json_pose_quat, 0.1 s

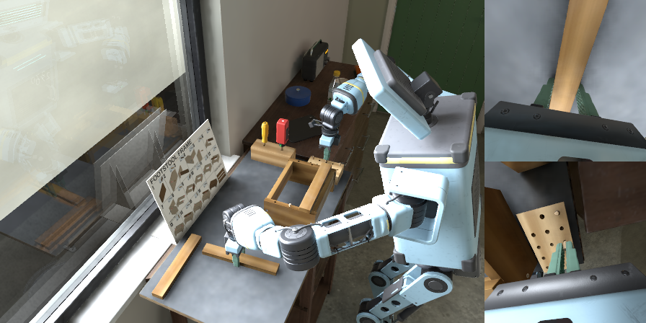R 401 -235 928, 0 1 -100, 0 -100 -1, 6. L 523 367 861, 0 0 -100, -8 100 0, 41. Base. Camera 40 1221 2078, 37 -69 -62, -90 -44 -4
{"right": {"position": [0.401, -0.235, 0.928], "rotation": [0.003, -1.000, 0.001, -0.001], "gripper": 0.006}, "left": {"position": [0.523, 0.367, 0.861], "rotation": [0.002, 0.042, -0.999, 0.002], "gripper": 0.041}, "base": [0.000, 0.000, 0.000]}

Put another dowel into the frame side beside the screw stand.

{"right": {"position": [0.403, -0.225, 0.960], "rotation": [0.002, -1.000, 0.001, 0.000], "gripper": 0.000}, "left": {"gripper": 0.032}}
